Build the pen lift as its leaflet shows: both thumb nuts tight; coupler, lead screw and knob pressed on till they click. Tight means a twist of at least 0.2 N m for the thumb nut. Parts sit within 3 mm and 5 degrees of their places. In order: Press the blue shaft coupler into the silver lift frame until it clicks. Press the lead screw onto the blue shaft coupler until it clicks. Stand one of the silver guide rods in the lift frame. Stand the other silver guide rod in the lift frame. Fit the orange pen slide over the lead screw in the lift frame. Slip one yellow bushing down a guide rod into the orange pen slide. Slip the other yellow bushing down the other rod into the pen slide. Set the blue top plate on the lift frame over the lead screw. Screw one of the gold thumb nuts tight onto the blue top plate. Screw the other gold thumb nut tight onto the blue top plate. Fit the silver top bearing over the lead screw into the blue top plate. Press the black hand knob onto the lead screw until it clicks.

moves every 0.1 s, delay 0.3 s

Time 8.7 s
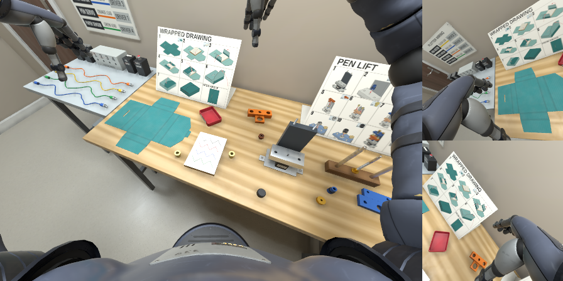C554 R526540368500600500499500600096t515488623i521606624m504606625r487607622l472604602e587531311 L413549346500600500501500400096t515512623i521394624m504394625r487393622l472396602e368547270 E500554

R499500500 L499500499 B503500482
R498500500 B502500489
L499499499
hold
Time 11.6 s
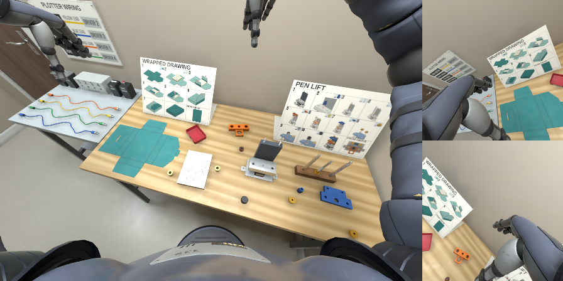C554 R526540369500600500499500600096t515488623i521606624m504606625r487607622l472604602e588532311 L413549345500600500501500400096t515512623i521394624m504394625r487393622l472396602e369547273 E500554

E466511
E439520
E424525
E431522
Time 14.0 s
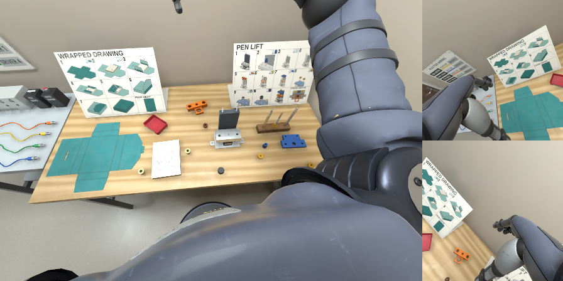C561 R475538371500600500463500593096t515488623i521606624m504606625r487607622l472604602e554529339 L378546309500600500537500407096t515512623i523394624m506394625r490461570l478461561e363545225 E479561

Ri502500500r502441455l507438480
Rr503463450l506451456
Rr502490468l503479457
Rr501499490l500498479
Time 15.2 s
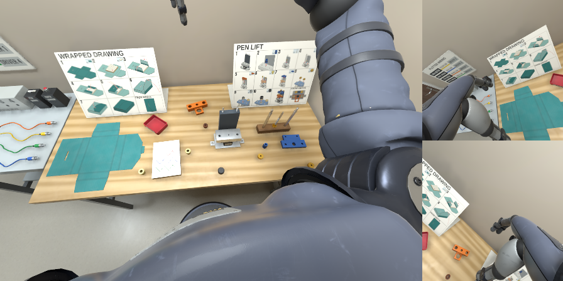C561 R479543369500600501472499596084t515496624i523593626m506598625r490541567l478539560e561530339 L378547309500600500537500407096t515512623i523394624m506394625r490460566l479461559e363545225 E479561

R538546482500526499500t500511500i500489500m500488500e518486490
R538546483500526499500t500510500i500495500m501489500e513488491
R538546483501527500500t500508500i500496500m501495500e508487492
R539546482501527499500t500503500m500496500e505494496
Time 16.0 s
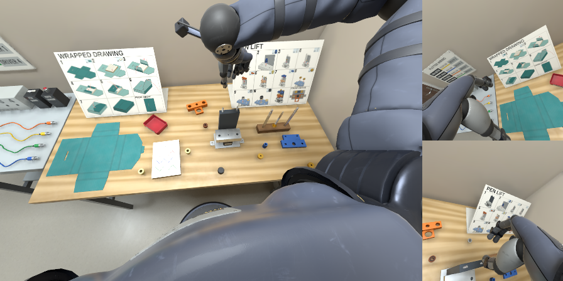C561 R515586353502600504552495585032t515523624i524570625m507571625r490541567l478539559e580522331 L378546309500600500537500407096t515512623i523394624m506394625r490460566l479461559e363545225 E479561

R539546483501526498500t500498501r500500501l500500501
R538546483501526498500e512527499
R538546483500526499500e513526496 L500500500
R538546483500526499500e516526494
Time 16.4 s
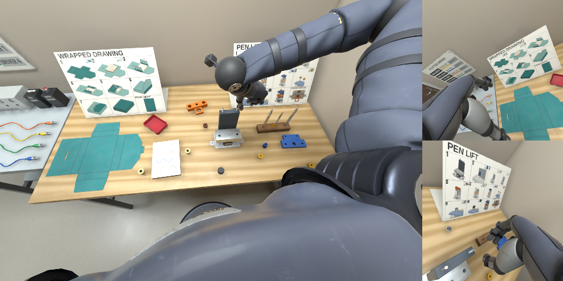C561 R533606345506600503581493558028t515525624i524568625m506568625r490540566l479539559e584533332 L378546309500600500537500407096t515512623i523394624m506394625r490460566l479461559e363545225 E479561

R539546483500526499500e518527492
R536544484501523499500e517526490 Le500500500
R527538488501517499500
R516528493500511499500
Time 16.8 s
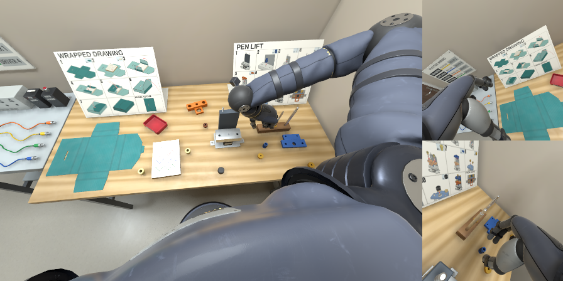C561 R550627337509600501597491522030t515524624i524569625m506569625r490540566l479539560e590545331 L378546309500600500537500407096t515512623i523394624m506394625r490460566l479461559e363545225 E479561

R506514497
R501504499500501500500
hold
hold
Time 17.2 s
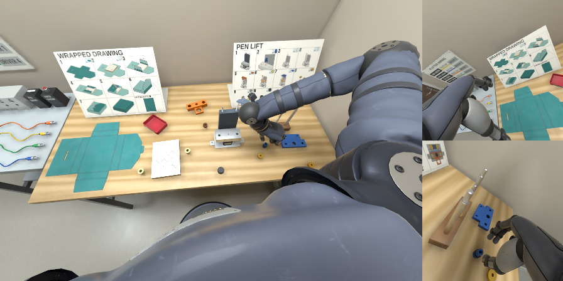C561 R562644332510599500599490494030t515524624i524569625m506569625r490540566l479539560e595554328 L378546309500600500537500407096t515512623i523394624m506394625r490460566l479461559e363545225 E479561

R498509501
R497519502
R498521501
R499518500
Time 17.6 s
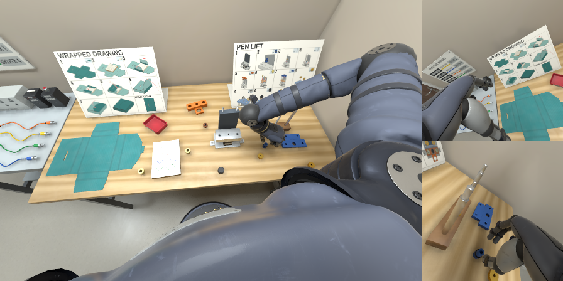C561 R563645332511599500599489493030t515524624i524569625m506569625r490540566l479539560e595555328 L378546309500600500537500407096t515512623i523394624m506394625r490460566l479461559e363545225 E479561

R501510500
hold
hold
hold
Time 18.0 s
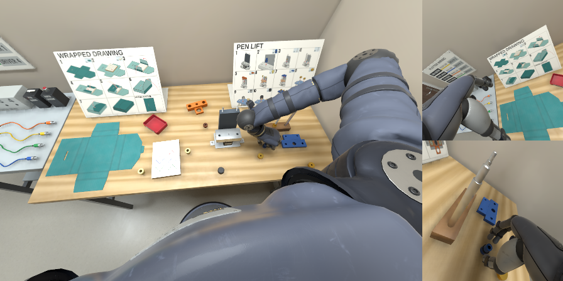C561 R562653332511599499599489493030t515524624i524569625m506569625r490540566l479539560e591559329 L378546309500600500537500407096t515512623i523394624m506394625r490460566l479461559e363545225 E479561

Rt500505500i500496500m500496500
Rt500506500m500495500
Rt500506500i500495500m500495500
Rt500505500i500495500m500495500
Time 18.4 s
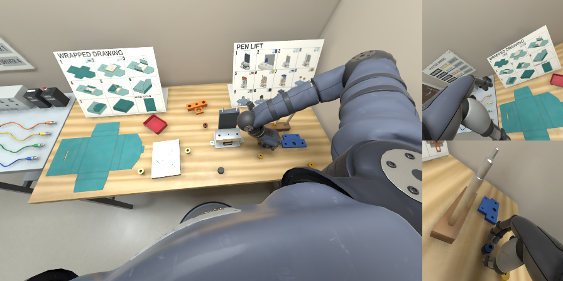C561 R562654332510599500599490493030t515525624i524569625m506569625r490540566l479539560e591559330 L378546309500600500537500407096t515512623i523394624m506394625r490460566l479461559e363545225 E479561

Rt500504500i500495500m500495500
Rt500504500i500495500m500495500
Rt500505500i500495500m500495500
Rt500505500i500495500m500494500
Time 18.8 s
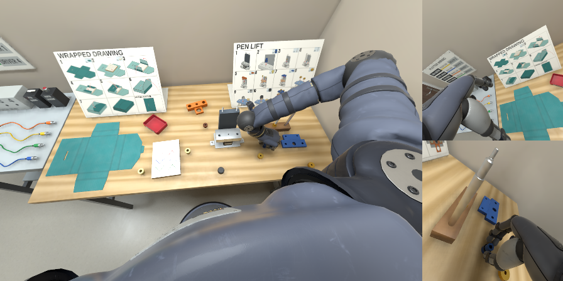C561 R562654332510599500599490493016t515532625i524563625m506562625r490540566l479539560e591559330 L378546309500600500537500407096t515512623i523394624m506394625r490460566l479461559e363545225 E479561

Rt500500499m500499500
Rt500508498i499497499m500497498r500500499l500500499
Rt501515494i499495497m499494496r500500497l500500497
Rt502521492i498493496m499491495
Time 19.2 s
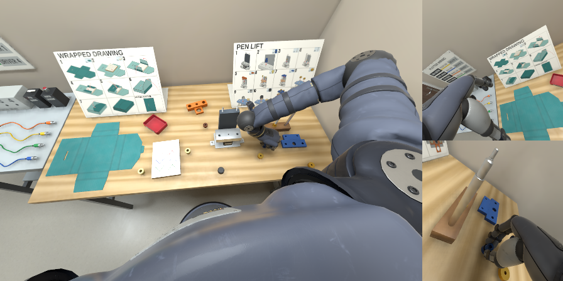C561 R562654332511599500599489493009t515534625i524558626m506558626r490540566l479539560e591559330 L378546309500600500537500407096t515512623i523394624m506394625r490460566l479461559e363545225 E479561

R499498500499499500500t502519493i498492497r500500497l501500497
R494485500499498500500t502517494i498491497r500500497l501501498
R488470501500497500500l501501498
R477459503500495500500r500500497l500500498
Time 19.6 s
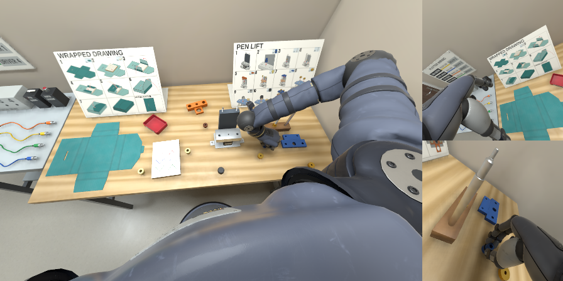C561 R562654332510599499599489493006t515537624i524558625m506557625r490540564l479539557e591559329 L378546309500600500537500407096t515512623i523394624m506394625r490460566l479461559e363545225 E479561

R464455504500492500500
R452465505500489500500t501517494r499500497l500500498e465486518
R444479507500488500500e449489522
R439488508500487500500e439489521
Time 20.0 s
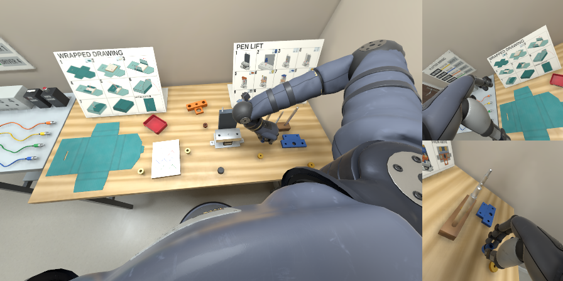C561 R556642333510599499599490498006t516537624i524558625m506557625r491540561l479540555e591555330 L378546309500600500537500407096t515512623i523394624m506394625r490460566l479461559e363545225 E479561

R440492507500488500500r500501498l500501498e438490515
R454499505500491500500e453497509
R471505503500493500500e470503504
R487504501
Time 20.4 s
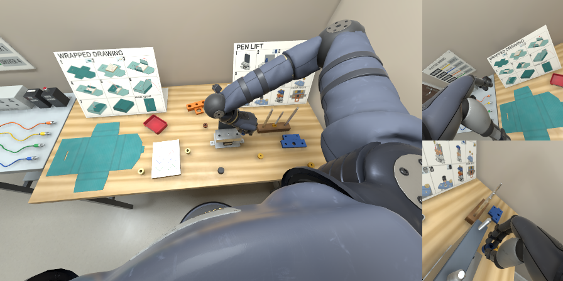C561 R533631336510599502598490516006t515537624i524558625m506557625r490540558l479540553e570549339 L378546309500600500537500407096t515512623i523394624m506394625r490460566l479461559e363545225 E479561

R497502500r500502499l500501500
hold
hold
R500501500500500501500
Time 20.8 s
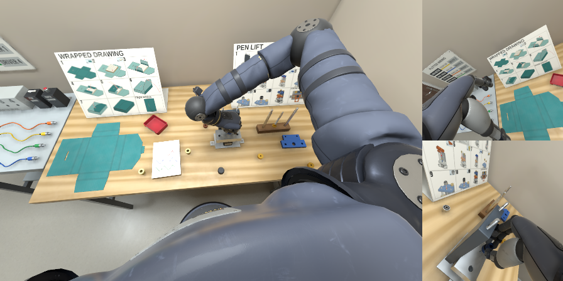C561 R518632337511599503596489527006t515537624i524558625m506557625r490541557l478541551e555549341 L378547309500600500537500407096t515512623i523394624m506394625r490460566l479461559e363545225 E479561

R500502500501500502500
R500504500
R501507501
R500510501
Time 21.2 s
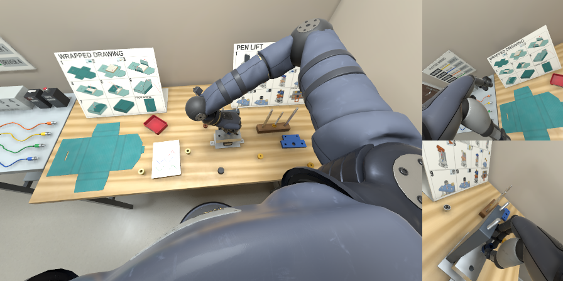C561 R518633337510599503596490527006t515537624i524558625m506557625r490543556l478542551e555549341 L378547309500600500537500407096t515512623i523394624m506394625r490460566l479461559e363545225 E479561

R500510500
R500506499
R500502500
hold
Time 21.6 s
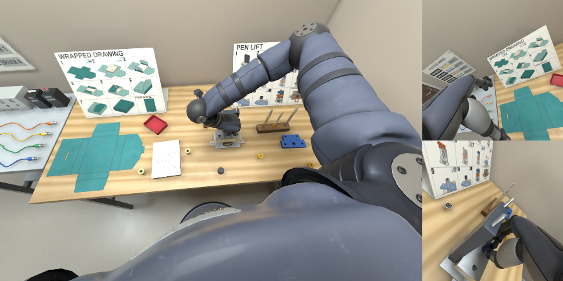C561 R518636338509600503596491527006t515537624i524558625m506557625r490543556l478542551e555551341 L378547309500600500537500407096t515512623i523394624m506394625r490460566l479461559e363545225 E479561

hold
R500503500
R500506500
R500508500
R500510500t501517494i498491497m500493498
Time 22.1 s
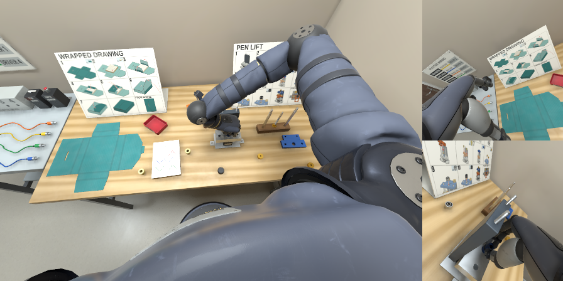C561 R518637338509600504596491527006t515537624i524558625m506557625r490543556l478542551e555552341 L378547309500600500537500407096t515512623i523394624m506394625r490460566l479461559e363545225 E479561

R500511501
R500512500t502518493m500492497
hold
hold
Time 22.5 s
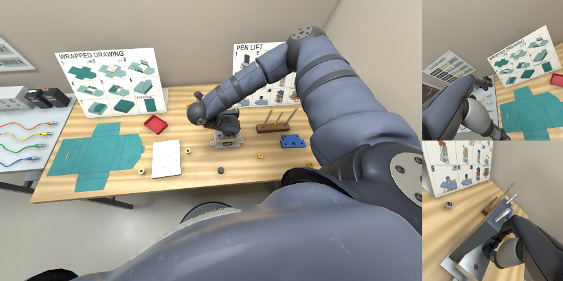C560 R518638338509600504596490526006t515537624i523558625m506557624r490543556l478542551e554553342 L378547309500600500537500407096t515512623i523394624m506394625r490460566l479461559e363545226 E479561

R501508501
R501505501
R501503501
R501502500
hold
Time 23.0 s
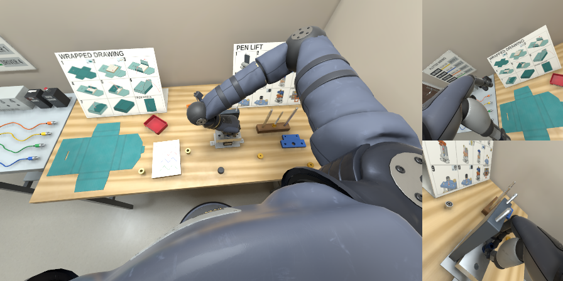C560 R518638338509600504596490526006t515537624i523558625m506557623r490543556l478542551e554553342 L378547309500600500537500407096t515512623i523394624m506394625r490460566l479461559e363545226 E479561

R501502501
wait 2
R500499500
R500497500
R501497501
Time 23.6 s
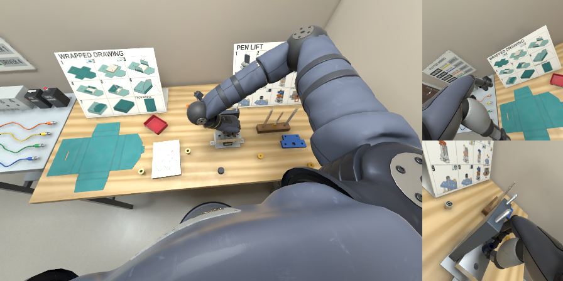C560 R518638338509600504596491527006t515537624i523558625m506557624r490543556l478542551e555553342 L378547309500600500537500407096t515512623i523394624m506394625r490460566l479461559e363545225 E479561

hold
hold
hold
R500499500t501513496i499494498m500493497
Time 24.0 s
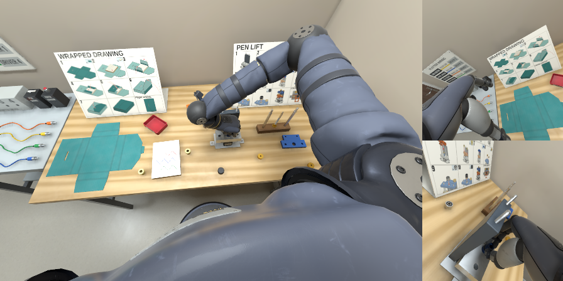C561 R518637337508600503596491527006t515537624i523558625m506557625r490543556l478542551e555552341 L378547309500600500537500407096t515512623i523394624m506394625r490460566l479461559e363545225 E479561

Rt500505499i500498499m500498499
R500499500t500499500i500501500m500501500
Rt500498500i500502500m500502500
R500500500t500497500i500503500m500503500
Rt500497500i500504500m500504500
Rt500493500i500507500m500508500r500500503l501498502
R501498499r500499504l500499503
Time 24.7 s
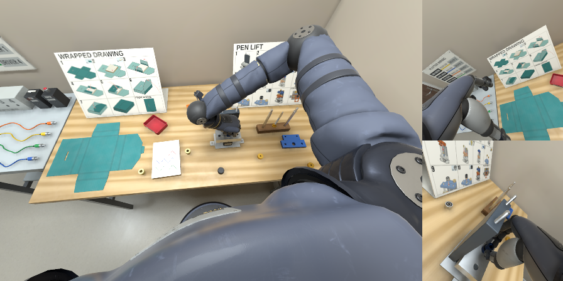C561 R518637338509600504596491526010t515534624i524560625m506559625r490543556l478542551e555552341 L378547309500600500537500407096t515512623i523394624m506394625r490460566l479461559e363545225 E479561

R507486496499502501500m500504500r500498507l501498506
R516474492499506502500t500498500r500499504l500499504
R531471484499511503500r499501503
R545473479499516504500r500500502l500500502
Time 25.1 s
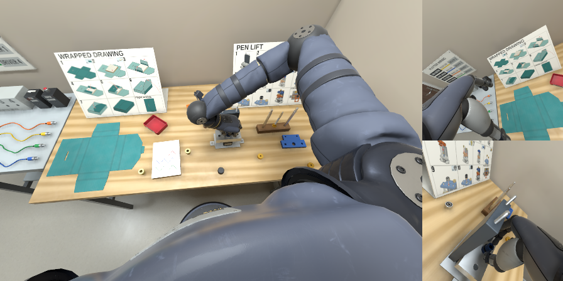C561 R518637337509600504596491527023t515528624i524566625m506566625r490542558l478541553e555552341 L378547309500600500537500407096t515512623i523394624m506394625r490460566l479461559e363545225 E479561

R554477483499519505500r500500502l501499502
R558480491500520505500l500500502
R559485503500520505500r500499501l500500502
R559490514500519504500r500499501e564498454
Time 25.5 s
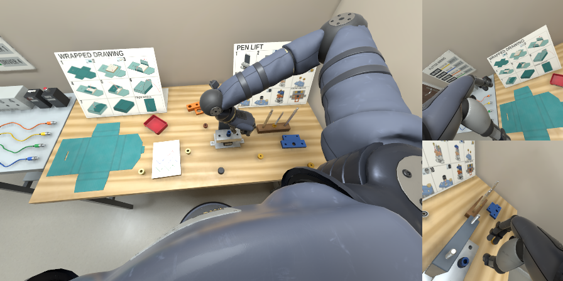C561 R531625331504600501599496511026t515527624i524567625m506567625r490542563l478539557e573546338 L378547309500600500537500407096t515512623i523394624m506394625r490460566l479461559e363545225 E479561

R556493524500519504500
R551494532501520505500r500500501
R541497542502521505500
R530500549502519504500
